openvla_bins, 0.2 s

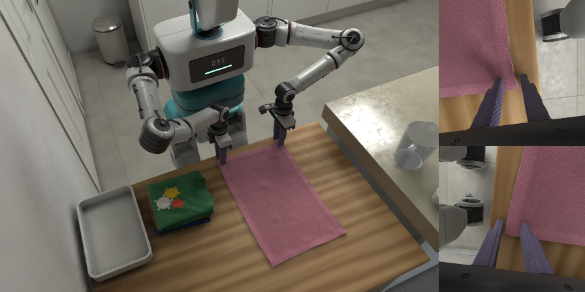R 6 50 1411, 4 66 75, 38 68 -62, 31. L 249 -24 1465, 3 66 75, -38 -69 62, 30. Base. Camera 1952, -2 -63 -78

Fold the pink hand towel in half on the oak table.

128 131 133 129 128 128 50 129 132 132 128 128 128 49 128 128 128
